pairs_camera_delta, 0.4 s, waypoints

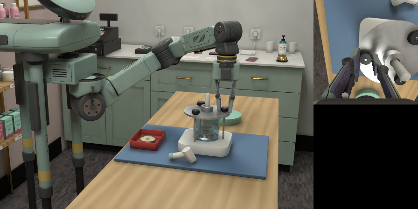R 227 4 1412, 0 96 28, -98 -5 18, 23. Base. Camera 564, 0 -96 -28

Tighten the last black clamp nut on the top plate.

position x=-1 y=+0 z=+0 rotation rx=-0.3 ry=+49.5 rz=+14.9 grip=-9
